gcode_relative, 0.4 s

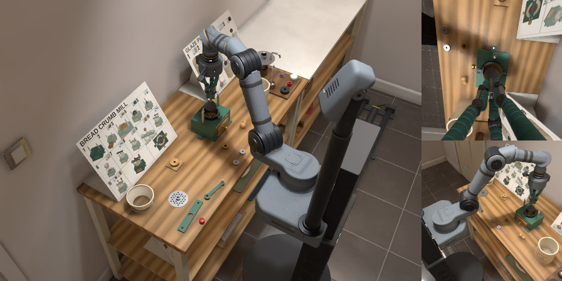R 560 -197 195, 0 -1 -100, 67 74 -1, 11. Base. Camera -157 994 1423, 35 -58 -74, -86 -52 0

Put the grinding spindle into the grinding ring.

G91 G1 X0.7 Y-0.1 Z-24.1 A0.4 B-0.2 C0.7 S0.0
